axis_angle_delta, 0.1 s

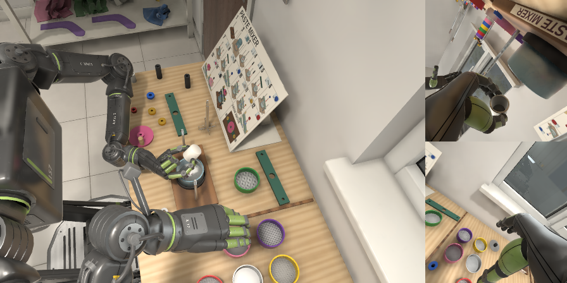R 420 -278 322, 19 0 -98, 98 0 19, 96, tips 15 -12 123, 21 106 124, 4 106 125, -13 107 122, -28 104 102. L 424 -7 151, 95 13 27, -14 99 2, 33, tips 15 -24 125, 24 -71 126, 7 -71 125, -10 -43 56, -22 -42 51. Base. Camera 366 -435 916, 15 51 -85, 97 -26 2

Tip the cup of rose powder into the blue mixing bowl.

right position: 0.0 0.0 0.0; thumb: 0.0 0.0 0.0; index: 0.0 0.0 0.0; ring: 0.0 0.0 0.0; little: 0.0 0.0 0.0
left position: 0.1 0.0 -0.8; rotation: -0.17 0.99 0.00 2.6; gripper: 1.8; thumb: 0.1 -1.4 -0.3; index: -0.2 0.7 -0.2; middle: 0.0 0.5 -0.2; ring: 0.0 0.0 0.0; little: 0.1 0.1 0.0
base: 0.0 0.0 0.0
